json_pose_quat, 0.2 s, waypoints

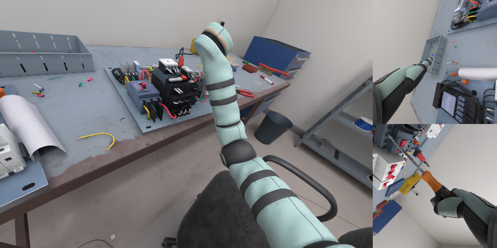R 774 -414 240, 23 -97 -2, 97 23 3, 0, tips 31 67 75, 18 37 57, 5 39 59. L 675 210 233, -5 27 -96, -98 15 9, 24, tips 47 -87 63, 22 -121 81, 4 -127 89. Base. Head -28 15. Camera 344 -43 316, 61 -46 -65, -41 -88 24
{"right": {"position": [0.774, -0.414, 0.240], "rotation": [0.557, 0.451, 0.554, -0.424], "gripper": 0.000, "thumb": [0.031, 0.067, 0.075], "index": [0.018, 0.037, 0.057], "middle": [0.005, 0.039, 0.059]}, "left": {"position": [0.675, 0.210, 0.233], "rotation": [0.069, -0.642, 0.755, 0.119], "gripper": 0.024, "thumb": [0.047, -0.087, 0.063], "index": [0.022, -0.121, 0.081], "middle": [0.004, -0.127, 0.089]}, "base": [0.000, 0.000, 0.000], "head": [-0.490, 0.262]}

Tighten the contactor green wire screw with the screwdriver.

{"right": {"position": [0.766, -0.411, 0.235], "rotation": [0.519, 0.499, 0.499, -0.483], "thumb": [0.028, 0.070, 0.073], "index": [0.020, 0.038, 0.048], "middle": [0.005, 0.040, 0.054]}, "left": {"position": [0.677, 0.210, 0.232], "rotation": [0.069, -0.641, 0.755, 0.120], "index": [0.022, -0.120, 0.081], "middle": [0.004, -0.129, 0.085]}, "head": [-0.489, 0.264]}
